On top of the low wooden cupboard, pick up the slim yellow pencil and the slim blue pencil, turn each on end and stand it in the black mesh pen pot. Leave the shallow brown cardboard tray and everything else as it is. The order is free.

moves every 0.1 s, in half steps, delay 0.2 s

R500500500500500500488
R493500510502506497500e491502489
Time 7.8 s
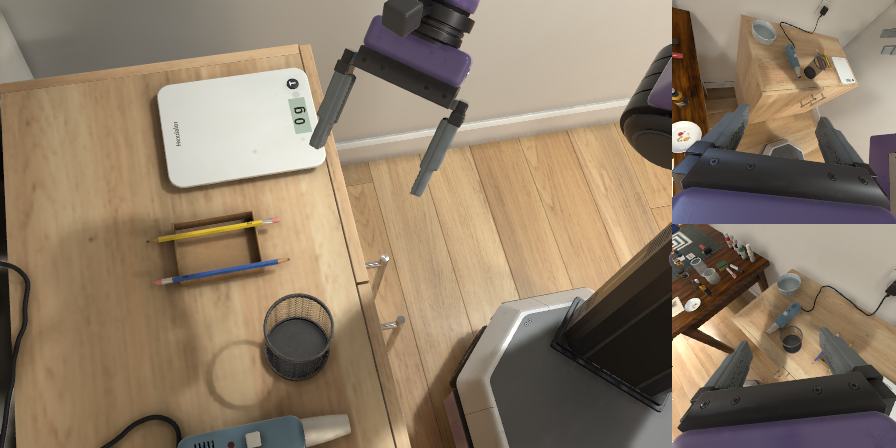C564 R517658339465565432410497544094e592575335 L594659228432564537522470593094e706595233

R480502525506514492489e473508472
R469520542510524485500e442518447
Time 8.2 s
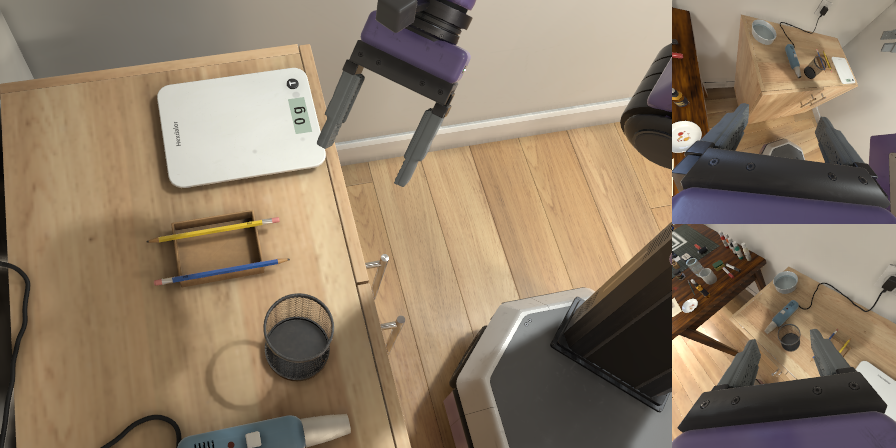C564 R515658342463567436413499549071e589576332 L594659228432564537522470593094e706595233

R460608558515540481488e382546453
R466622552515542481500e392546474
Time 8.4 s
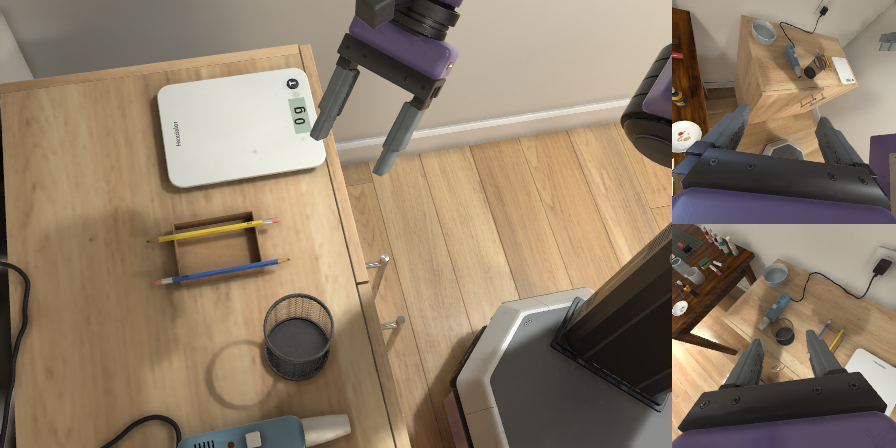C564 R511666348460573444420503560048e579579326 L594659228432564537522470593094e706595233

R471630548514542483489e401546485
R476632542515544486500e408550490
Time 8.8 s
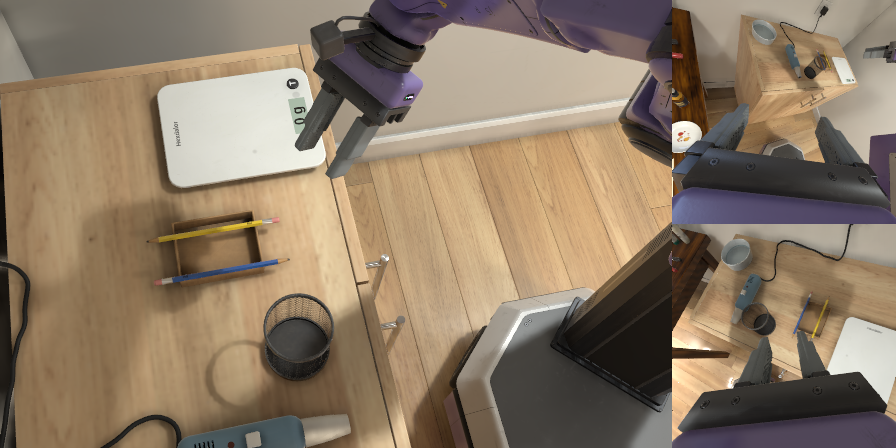C564 R506685355457580458435504575037e562587322 L594659228432564537522470593094e706595233

R473634525514546487500e421564491
R475626519514546490500e430564488
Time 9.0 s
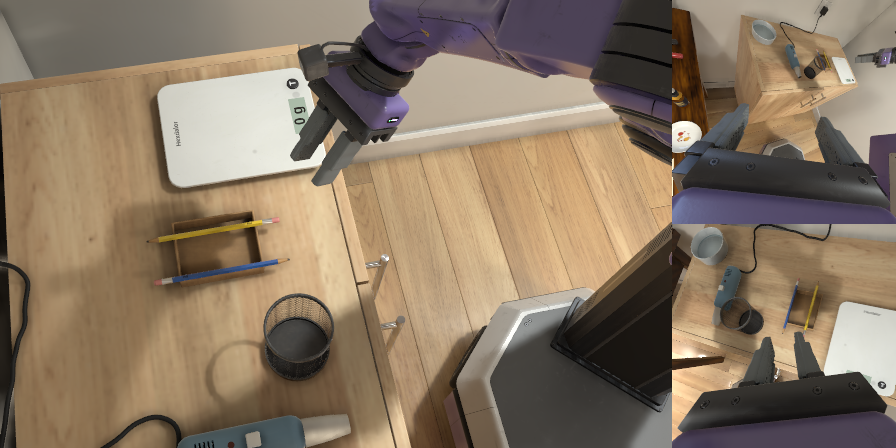C564 R504696358456583467445504583030e554591322 L594659228432564537522470593094e706595233

R475612515515546493500e445564481
R479590510513542495500e463554477
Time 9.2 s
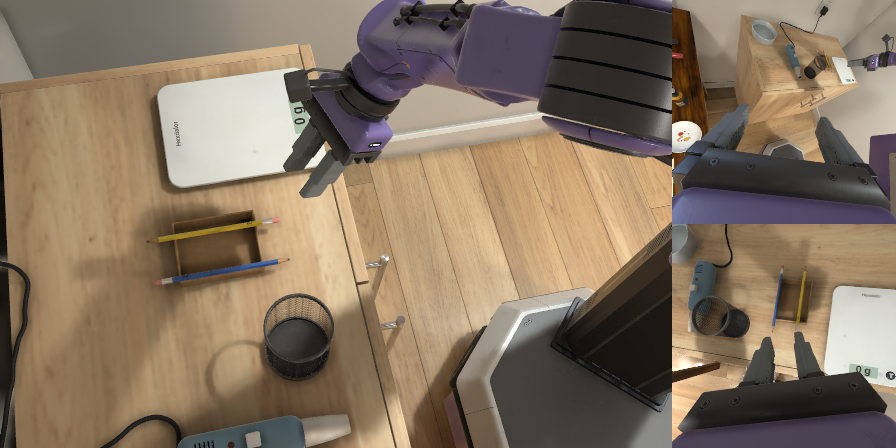C564 R502707360455586476456502590030e548597321 L594659228432564537522470593094e706595233

R484566506511536495500e477544477
R489542502507526497500
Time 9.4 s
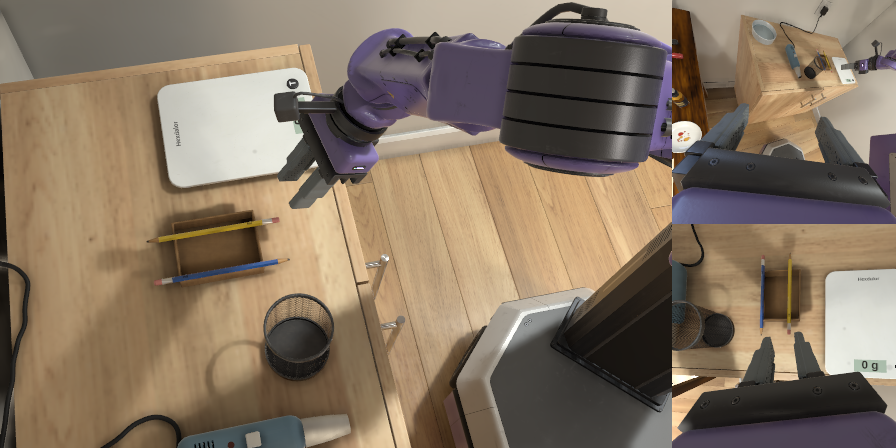C564 R499715361454588485468499595030e544602320 L594659228432564537522470593094e706595233

R496520499
hold
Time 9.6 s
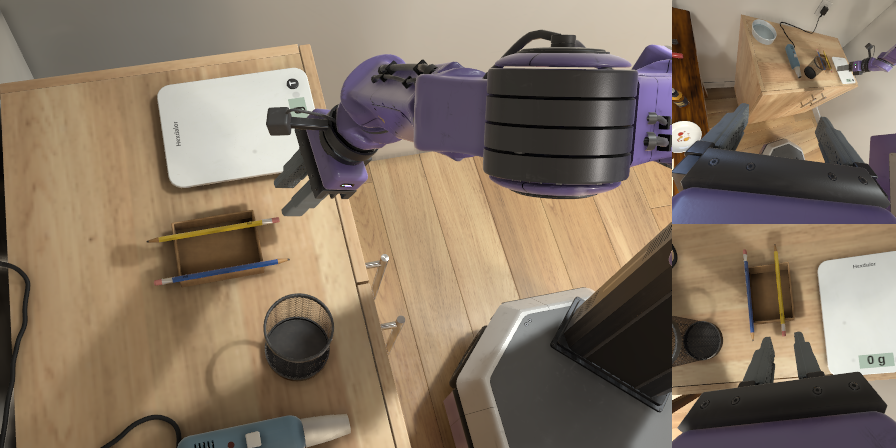C564 R498720361454588492476497597030e543605318 L594659228432564537522470593094e706595233

hold
R498502499
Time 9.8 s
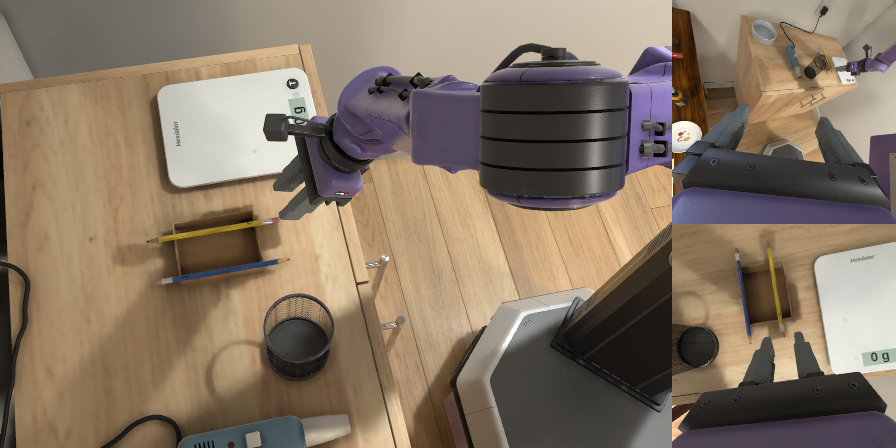C564 R498721361454588493479497598030e542605317 L594659228432564537522470593094e706595233

R492518497
R483536496
R477554494
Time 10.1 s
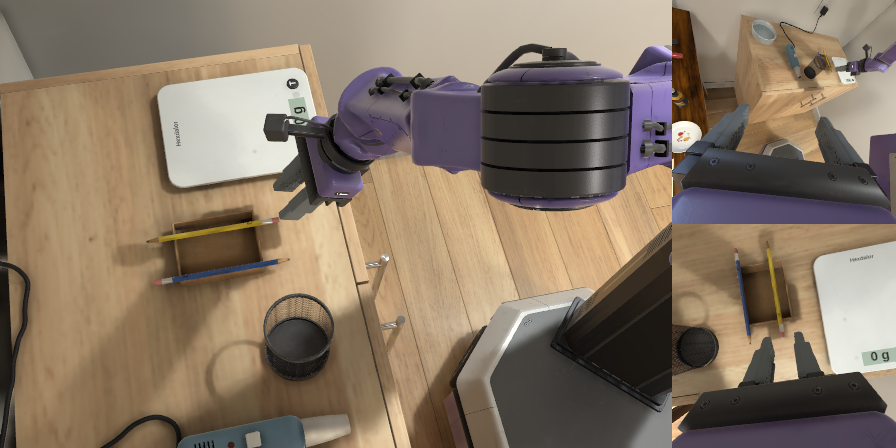C564 R498721361454588493479496598030e542606317 L594659228432564537522470593094e706595233

R472560495
R475554495
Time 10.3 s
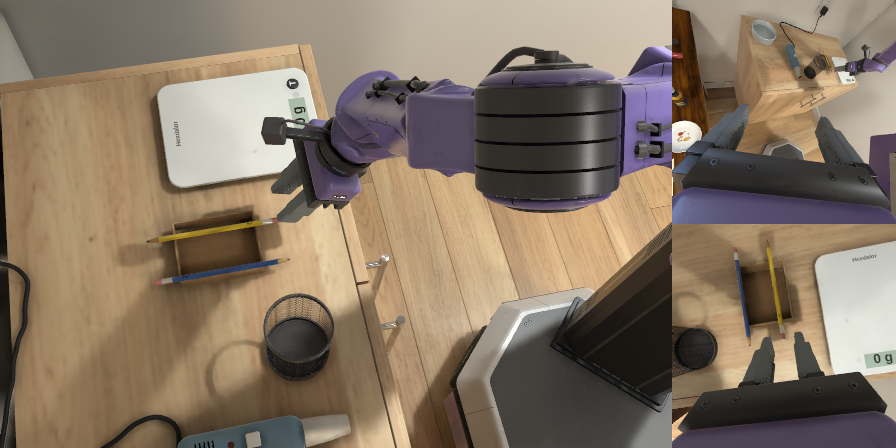C564 R497724361454588493479497598030e539609318 L594659228432564537522470593094e706595233

R479544495
R488526496
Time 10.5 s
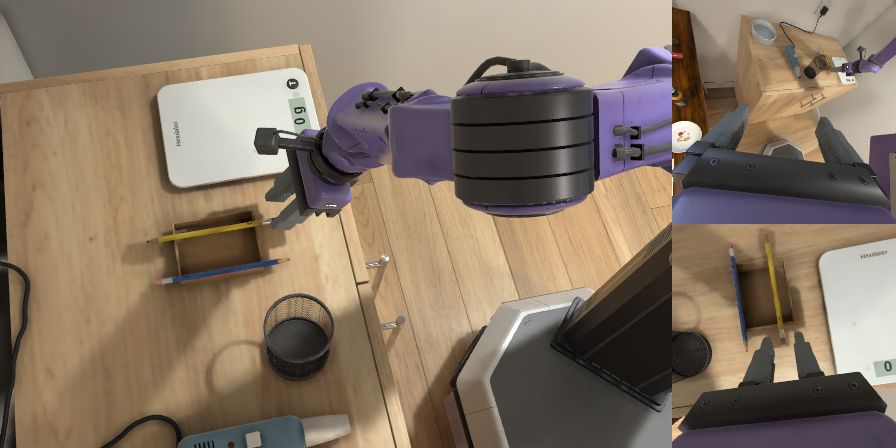C564 R494729360454589493479497598030e536613319 L594659228432564537522470593094e706595233

R494514498
hold
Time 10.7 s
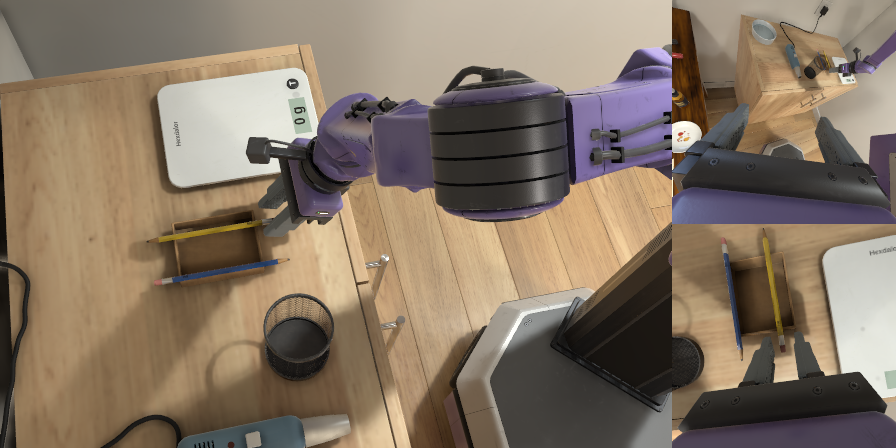C564 R492733360454589493479497598030e535615319 L594659228432564537522470593094e706595233

R500502500
hold
